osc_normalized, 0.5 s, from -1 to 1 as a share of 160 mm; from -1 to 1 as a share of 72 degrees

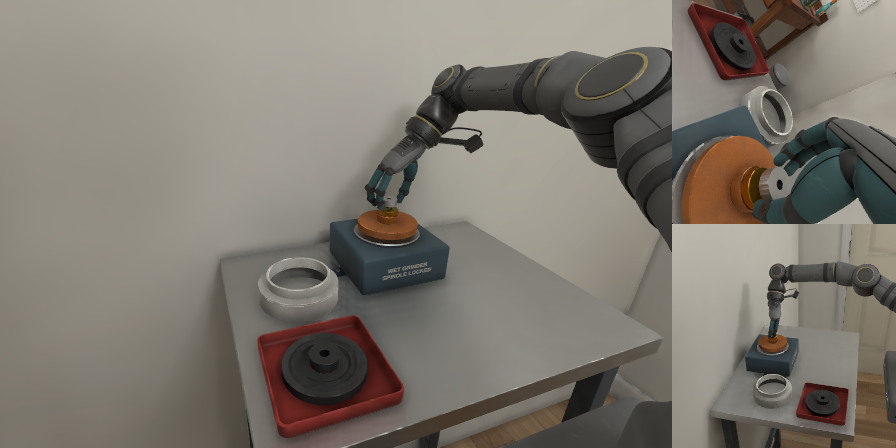R 590 -48 137, 20 4 -98, -21 98 0, 35, tips 13 16 105, 18 62 105, 3 63 106. Base. Camera 25 270 374, 85 -33 -41, -35 -94 2

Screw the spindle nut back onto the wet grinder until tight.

[0.003, 0.003, 0.003, -0.001, 0.122, -0.284, 0.76, 0.009, 0.097, -0.024, -0.007, -0.059, -0.012, 0.000, -0.038, -0.012, 0.000, 0.000, 0.000]
